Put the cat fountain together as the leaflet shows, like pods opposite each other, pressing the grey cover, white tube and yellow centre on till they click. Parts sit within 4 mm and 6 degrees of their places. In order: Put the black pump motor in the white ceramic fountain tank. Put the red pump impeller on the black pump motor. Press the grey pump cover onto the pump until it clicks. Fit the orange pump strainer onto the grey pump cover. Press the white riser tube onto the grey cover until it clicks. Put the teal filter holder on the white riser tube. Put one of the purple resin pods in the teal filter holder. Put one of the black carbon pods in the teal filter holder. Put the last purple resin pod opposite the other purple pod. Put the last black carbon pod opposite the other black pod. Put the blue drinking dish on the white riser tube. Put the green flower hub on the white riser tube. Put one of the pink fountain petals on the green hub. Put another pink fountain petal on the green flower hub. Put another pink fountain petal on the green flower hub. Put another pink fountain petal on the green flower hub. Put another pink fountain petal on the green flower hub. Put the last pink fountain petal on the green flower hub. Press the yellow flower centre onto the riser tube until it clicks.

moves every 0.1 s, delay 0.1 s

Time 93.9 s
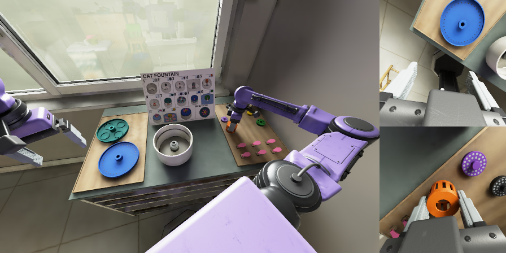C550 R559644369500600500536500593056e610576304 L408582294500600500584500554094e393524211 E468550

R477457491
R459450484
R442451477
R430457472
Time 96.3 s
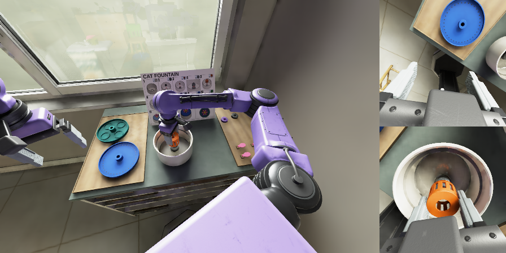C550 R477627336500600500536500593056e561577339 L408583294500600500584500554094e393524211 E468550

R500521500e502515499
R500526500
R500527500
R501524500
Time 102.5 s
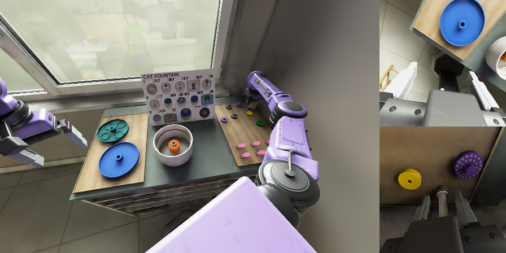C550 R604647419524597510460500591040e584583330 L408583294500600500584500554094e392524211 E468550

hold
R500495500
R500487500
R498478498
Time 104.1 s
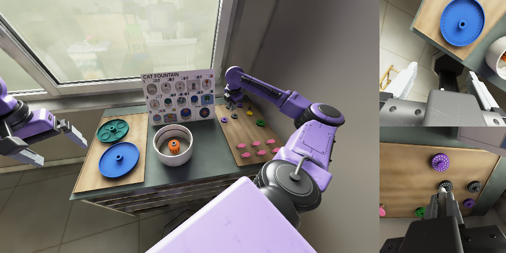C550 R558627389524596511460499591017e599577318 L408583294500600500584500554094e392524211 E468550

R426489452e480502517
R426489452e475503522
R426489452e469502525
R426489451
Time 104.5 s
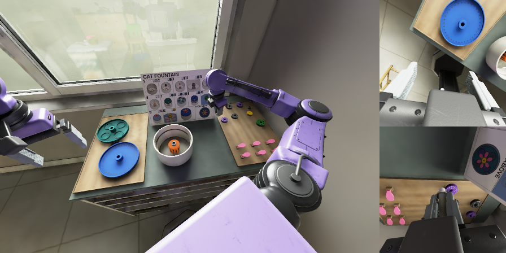C550 R534623374524596511460500591017e594577323 L408583294500600500584500554094e392524211 E468550

R426489451
R426489451
R426490451e444489527
R426494451
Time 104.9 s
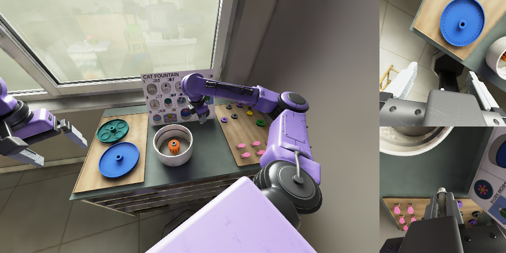C550 R511620359524596511460500591017e581576332 L408583294500600500584500554094e392524211 E468550

R427499451
R431508454e435494515
R439520459e441505510 Le501501499
R453528468e454515507
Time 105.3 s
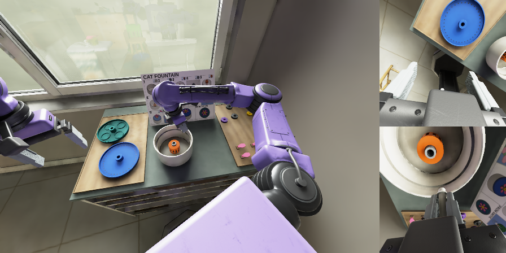C550 R488620344525596511460500591017e561571339 L408583294500600500584500554094e392524211 E468550

R470529480
R485525489
hold
hold
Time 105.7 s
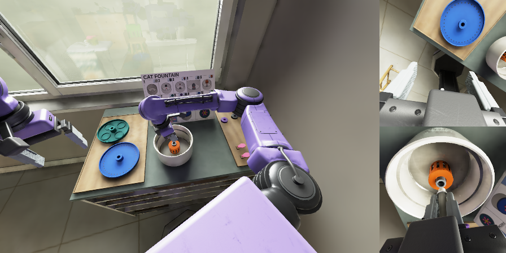C550 R479629337524596510460500591017e549576341 L408584294500600500584500554094e393524211 E468550

hold
hold
hold
R500504500
R500507500
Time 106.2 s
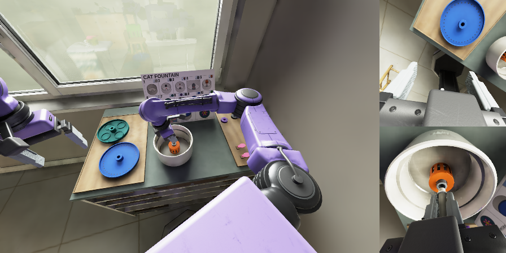C550 R478630337524597510460500591017e549578341 L408584294500600500584500554094e393524211 E468550

R500509500
R500509500
R500509500
R501510500
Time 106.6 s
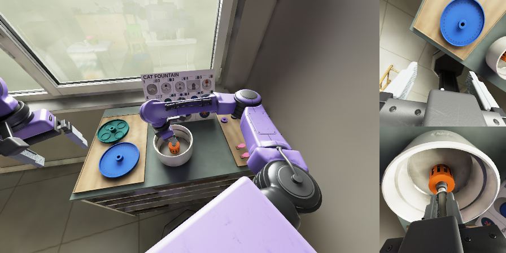C550 R478632337524597510460500591017e549579341 L408584294500600500584500554094e392524211 E468550

R501511500
R500510500
R500507500
hold
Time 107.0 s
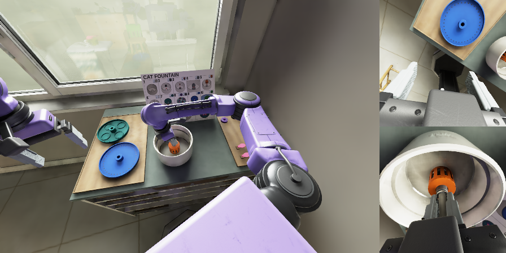C550 R479636337524597510460500591017e549581341 L408584294500600500584500554094e392524211 E468550

hold
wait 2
R500505500
R500508500
R500511500
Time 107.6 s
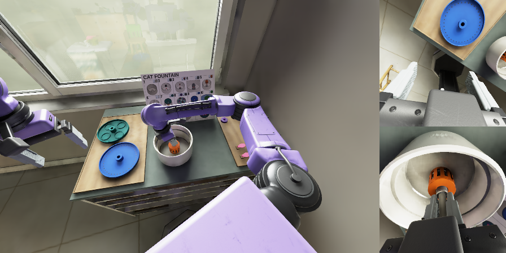C550 R478636337524597511460500591017e549581341 L408584294500600500584500554094e392524211 E468550

R500513500e501513499
R500513500e500512499
R501512500
R501507501
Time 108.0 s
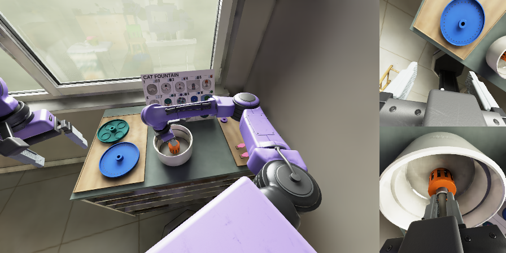C550 R478636338524597511460499591017e548582341 L408583294500600500584500554094e392524212 E468550

R501502500
R501498500
R501495500
hold
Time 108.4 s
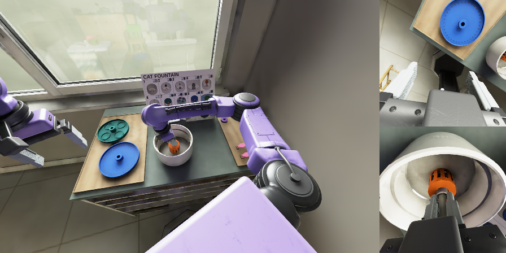C550 R478636337524597510460500591017e549582341 L408583294500600500584500554094e393524211 E468550

hold
hold
hold
hold
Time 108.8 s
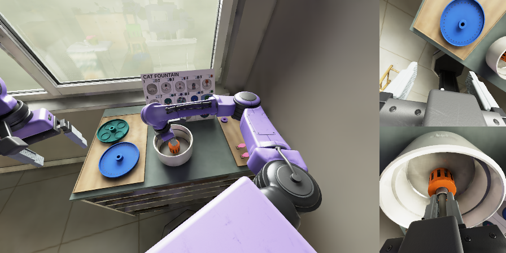C550 R478635337524597510460500591017e549581341 L408583294500600500584500554094e393524211 E468550

R500503501
R500505500500500500511
R500506500
hold
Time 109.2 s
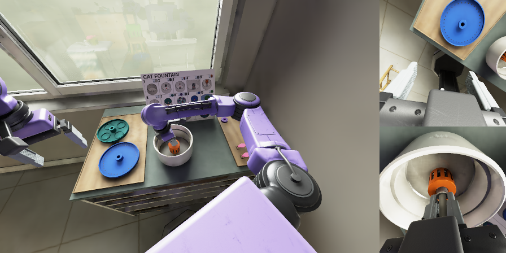C550 R478636337524597510460500591028e549581341 L408583294500600500584500554094e393524211 E468550

hold
R500499500
R500491500
R501480500
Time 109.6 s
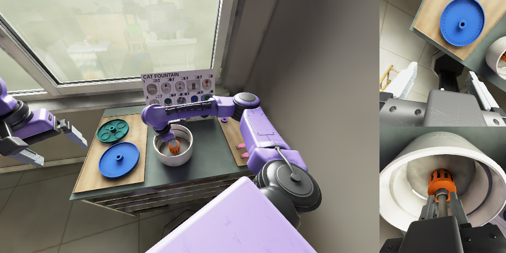C550 R478637337524597510460500591028e549582341 L408583294500600500584500554094e393524211 E468550

R500460500e500475501 Le500500499
R500443500e501465500
R499439499498500505500e507469499
R498447498496500509500
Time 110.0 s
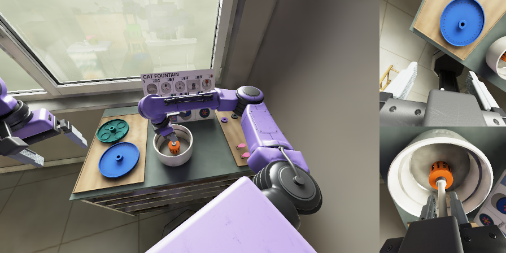C550 R478624337523597510459500591028e549575341 L408583294500600500584500554094e393524211 E468550

R497461498493500514500
R496473498492500517500
R496483499493500516500
R497490499495500512500
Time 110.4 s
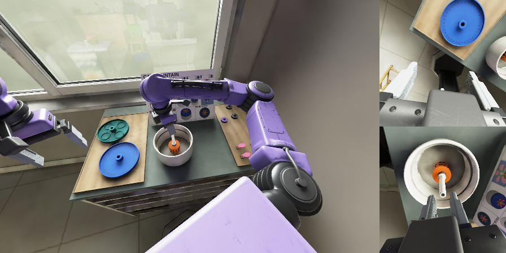C550 R477611336508600504459500591028e554571340 L408583294500600500584500554094e393524211 E468550

R498494500497500507500
R499497499
hold
hold
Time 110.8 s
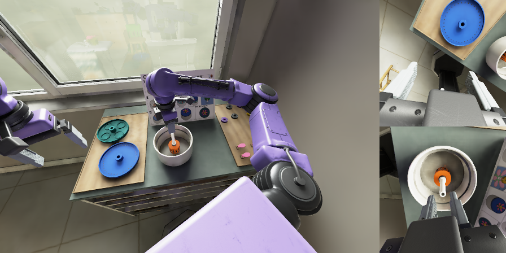C550 R477609336500600500459500591028e558573340 L408583294500600500584500554094e393524211 E468550

hold
B500500499
B500500491
B500500477
R501500501 L501500501 B500500460
B500500446
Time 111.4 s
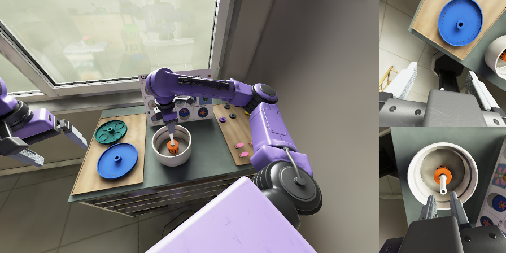C550 R477609336500600500459500591028e559573340 L408583294500600500584500554094e393524212 E468550

B500500436
R502500501 L502499501 B500500430
B500500428
R501500499 B500500431
